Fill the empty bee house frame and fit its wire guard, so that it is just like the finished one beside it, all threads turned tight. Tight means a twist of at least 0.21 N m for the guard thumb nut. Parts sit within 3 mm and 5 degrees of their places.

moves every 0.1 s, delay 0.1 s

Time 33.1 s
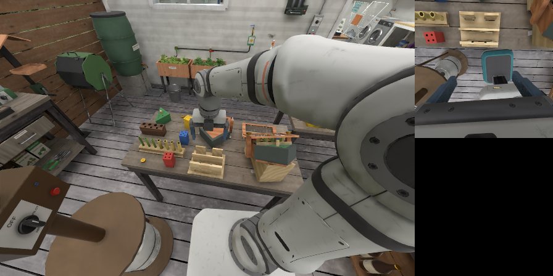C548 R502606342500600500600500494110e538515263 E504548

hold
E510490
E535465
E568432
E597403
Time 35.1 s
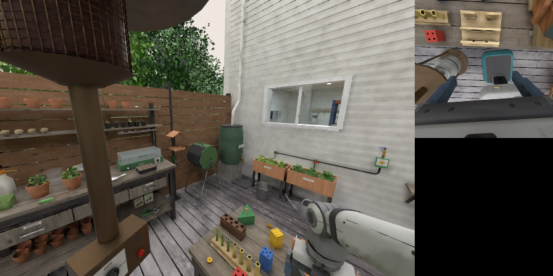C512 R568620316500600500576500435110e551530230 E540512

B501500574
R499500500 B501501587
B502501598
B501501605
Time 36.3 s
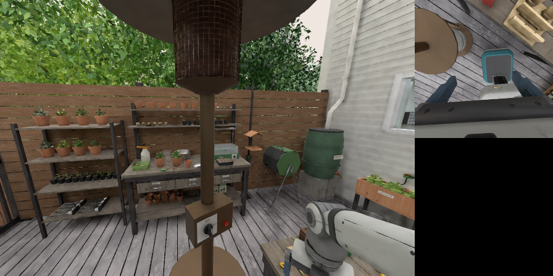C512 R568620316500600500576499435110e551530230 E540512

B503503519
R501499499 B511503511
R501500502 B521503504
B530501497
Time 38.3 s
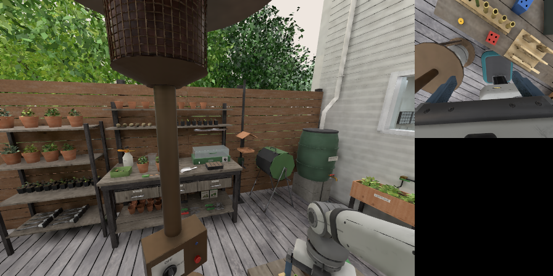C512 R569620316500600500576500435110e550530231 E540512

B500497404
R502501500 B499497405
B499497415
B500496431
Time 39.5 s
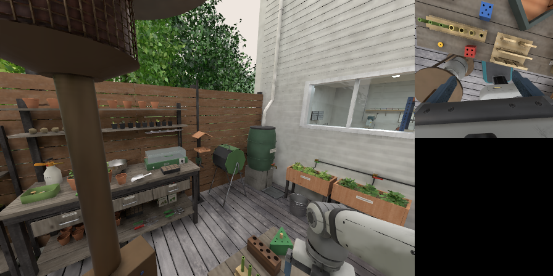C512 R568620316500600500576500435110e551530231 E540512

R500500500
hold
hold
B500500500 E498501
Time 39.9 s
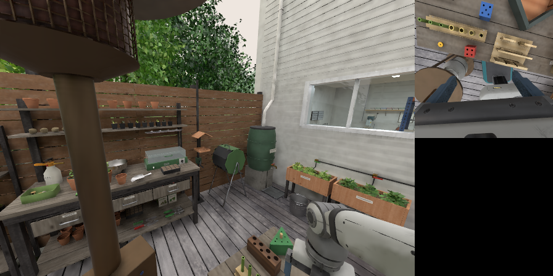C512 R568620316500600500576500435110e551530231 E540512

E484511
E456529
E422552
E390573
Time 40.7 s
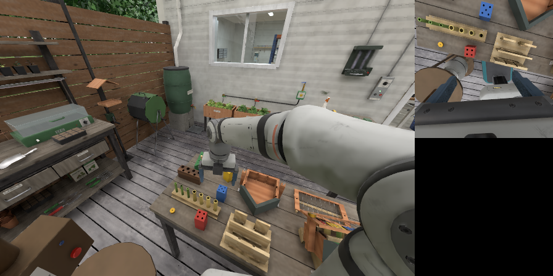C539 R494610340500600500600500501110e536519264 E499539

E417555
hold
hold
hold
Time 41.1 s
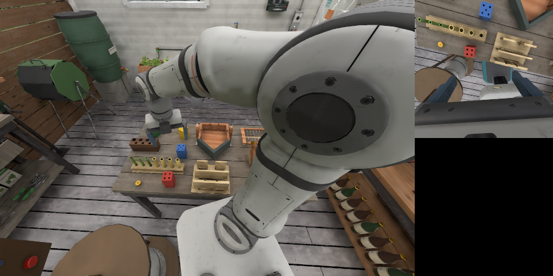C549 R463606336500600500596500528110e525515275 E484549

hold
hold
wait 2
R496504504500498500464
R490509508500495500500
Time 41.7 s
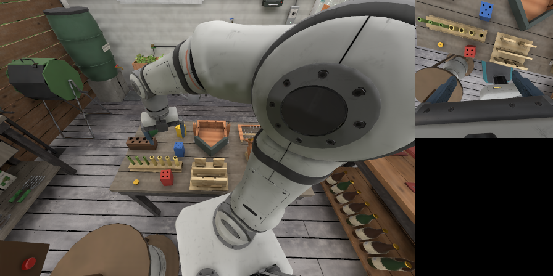C550 R462606336500600500595500530110e524515275 E483550

R481517515500491500500
R475524521500487500500
R470529525500485500500
R468531527500484500500
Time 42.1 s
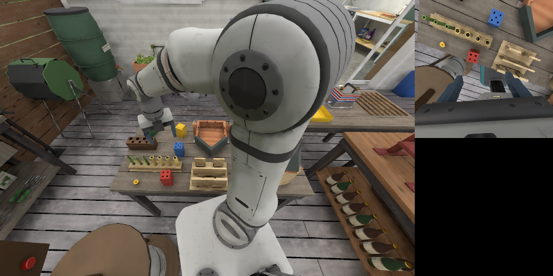C550 R453614343501600500590499544079e516516283 E483550

R467531527500484500500
R467531527501484501500
R467531527501484501500
R467531527500483501500
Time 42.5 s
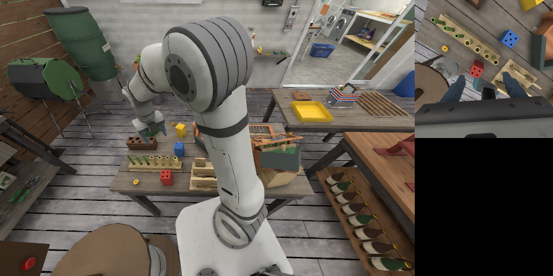C550 R439627354501600500577499564074e500521298 E483550

R467531527500483500500
R467531527500484500500
R467531526501484501500
R467531527501483501500
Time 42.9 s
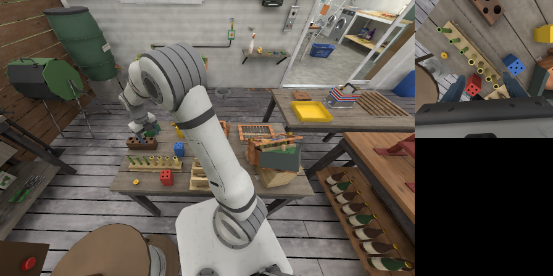C550 R425640366501600499559500580074e485532311 E483550

R467531527500483501500
R467531527500484500500
R468531527501484500500
R467531526501483501500
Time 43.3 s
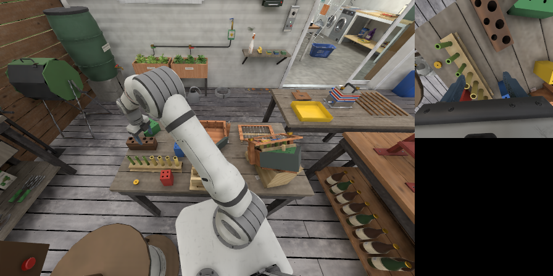C550 R411654377501600500538500592074e472546322 E483550

R467531527500483501500
R468530527500484501500
R469529526501485501500
R472526523501486500500
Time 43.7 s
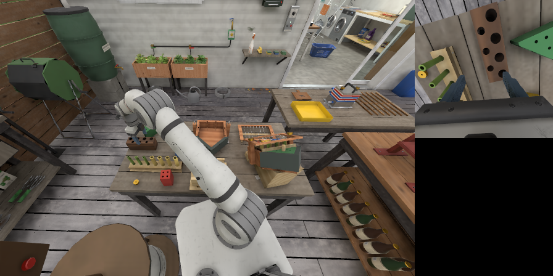C550 R397667388500600499515500599074e461566332 E483550

R479519517500489500500
R487512511500493501500
R494505505
hold
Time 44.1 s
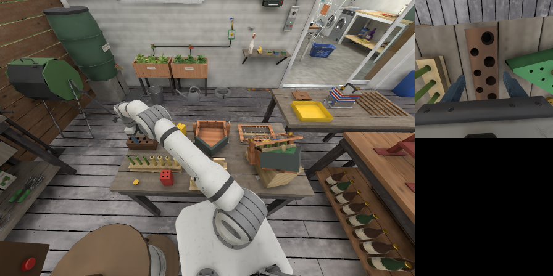C550 R389674395500600500500500600074e455583337 E483550

hold
hold
hold
hold
R500504501
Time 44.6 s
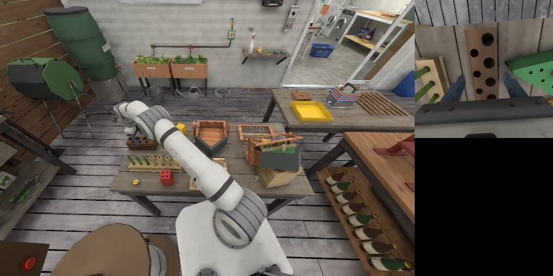C550 R389675395500600500501500600074e454584337 E483550

R499510501
R499516501
R499519500
R500517500
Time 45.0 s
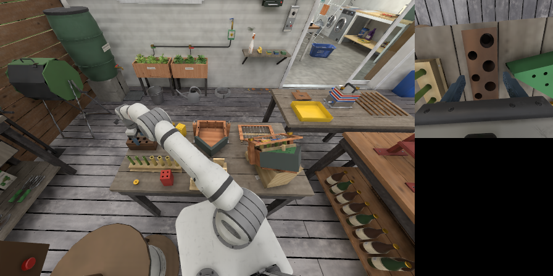C550 R389679395500600500501500600074e454587338 E483550

R500513500
R500507500
R500502500
hold
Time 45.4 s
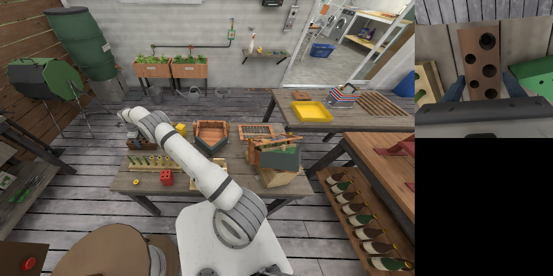C550 R389684395500600500501500600074e453590338 E483550

R500499499500500500460
R500499500500500500460
R500500500500500500460
R501500500500500500460
R500500500500500500460
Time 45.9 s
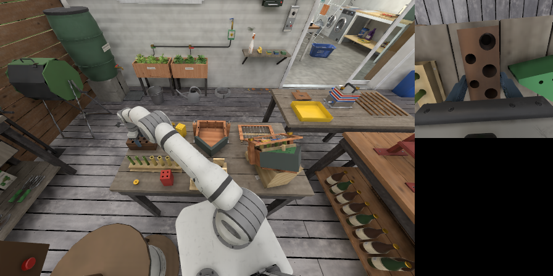C550 R389684395500600500501500600058e453590338 E483550

R500499500500500500490
R500499500500500500490
R500499500500500500490
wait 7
R500498499
hold
hold
hold
R501492500
R503483500
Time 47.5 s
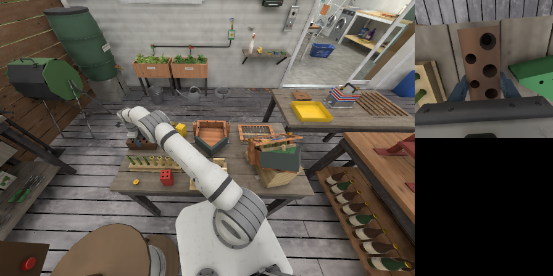C550 R389684395500600500501500600058e453590338 E483550

R511472502
R522467503
R536469505
R546475506
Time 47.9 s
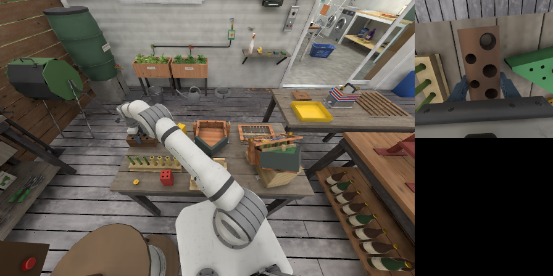C550 R393674396500600500501500600058e457581338 E483550

R551480508
R551481508
R551481507
R552481507
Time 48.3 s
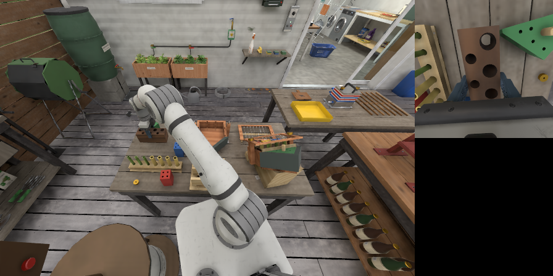C550 R414666399500600500501500600058e468564338 E483550

R552481508
R551481508
R551482508500501499500
R552482508
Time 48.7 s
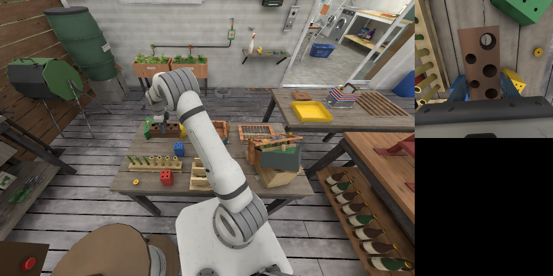C550 R435658402500600500500500600058e481552337 E483550

R552482508
R551482508
R551482507
R551482508
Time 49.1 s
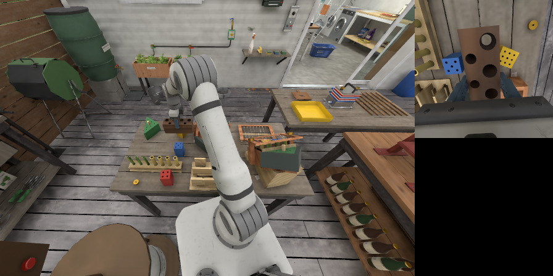C550 R457651406500600500501500600058e493543336 E483550

R552482508
R551483508500501500500
R547485507
R541488506
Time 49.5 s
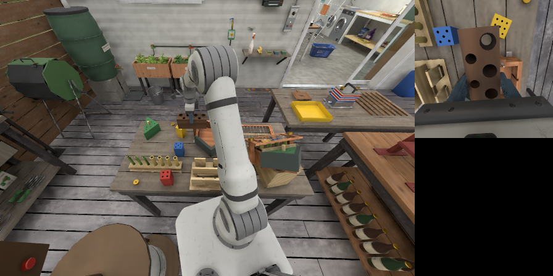C550 R479644409500600500502500600058e505538334 E483550

R535492505
R530496504
R526499504
R522503503
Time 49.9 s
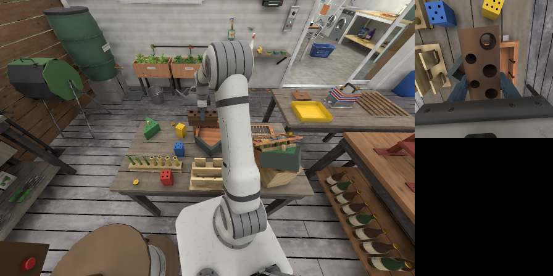C550 R495641411500600500502500600058e512536333 E483550

R520514503
R518525503
R516536503
R512540502
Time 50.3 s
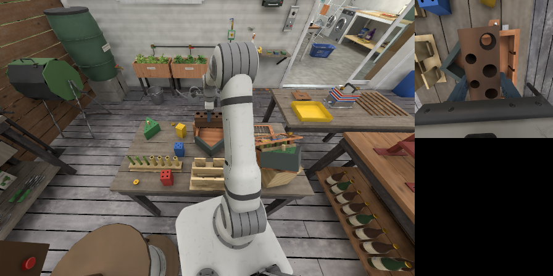C550 R503647413500600500502500600058e516537336 E483550

R507533500
R503521499
R501509499
hold
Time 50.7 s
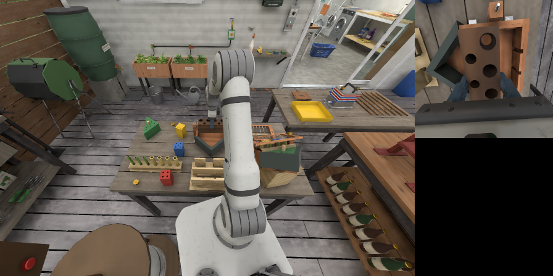C550 R507661413500600500502500600058e516543342 E483550

R500499500
hold
hold
R500501500
R499502499500501500500
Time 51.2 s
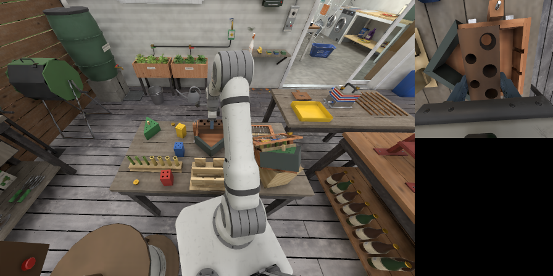C550 R507662413500600500502500600058e516543343 E483550

R499504499
R500505500
R500508500
R500511500
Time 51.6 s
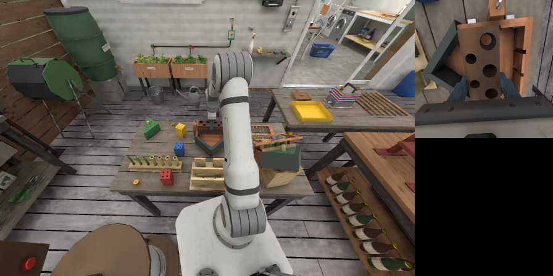C550 R507664413500600500503500600058e516544344 E483550

R500518499
R500524499
R500527500
R500527500
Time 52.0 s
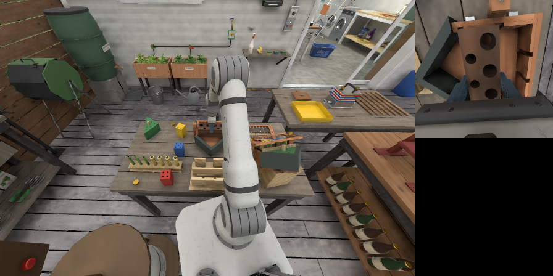C550 R507673413500600500503500600058e516548347 E483550

R500520500
R500513499
R500505499
hold
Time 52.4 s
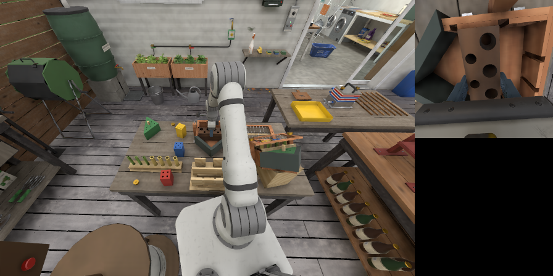C550 R507681413500600499503501600058e515553352 E483550

hold
hold
R500500500500500500510
R500500500500500500507
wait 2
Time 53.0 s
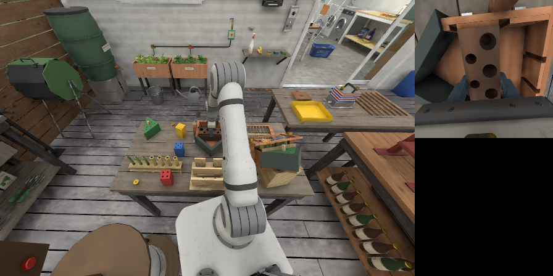C550 R507681413500600500503500600061e515554352 E483550

R501496500
R501488500
R500477499500501500500
R499468498500502500500
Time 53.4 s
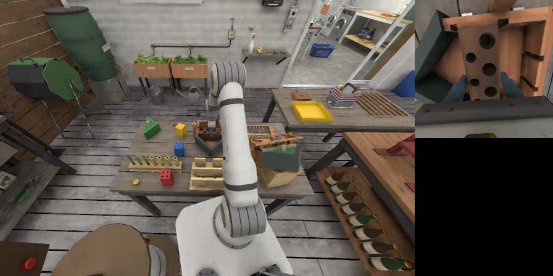C550 R507679413500600500503500600065e515552351 E483550

R499468496500504500471
R499477492500508500500
R498488489500513500500
R496496487500517500500
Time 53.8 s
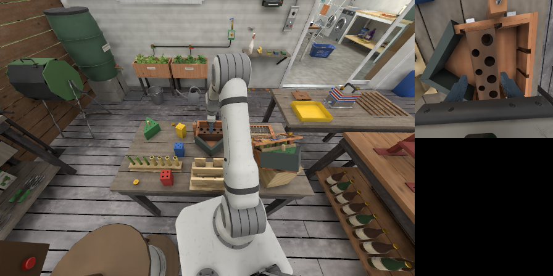C550 R507667412500600500510500600062e516545345 E483550

R496500485500519500500
R496501484500519500500
R497500484499519500500
R497500485499519500500
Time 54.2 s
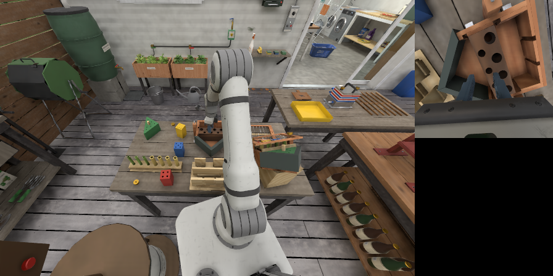C550 R505666406500600500535500594036e515542341 E483550

R497501485500519500500
R496501485500519500500
R496500484500519501500
R496500484500519501500
